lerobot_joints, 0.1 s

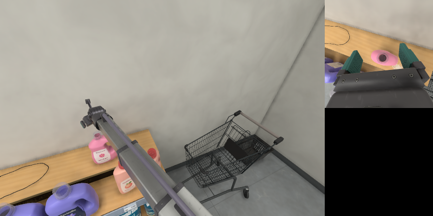R joints -54 198 198 8 -44 169, 588 756 1270, 35 63 -69, 88 -48 0, 94. Torso joints 927. Base. Camera 41 188 1825, 80 17 -57, 21 -98 0
{"j1.pos": -53.5, "j2.pos": 198.2, "j3.pos": 198.3, "j4.pos": 8.0, "j5.pos": -44.2, "j6.pos": 169.0, "grip.pos": 100, "t1.pos": 926.6, "forward.pos": 0.0, "left.pos": 0.0, "turn_left.pos": 0.0}

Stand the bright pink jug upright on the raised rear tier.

{"j1.pos": -53.5, "j2.pos": 199.2, "j3.pos": 199.2, "j4.pos": 7.7, "j5.pos": -44.9, "j6.pos": 169.1, "grip.pos": 100, "t1.pos": 937.7, "forward.pos": 0.0, "left.pos": 0.0, "turn_left.pos": 0.0}
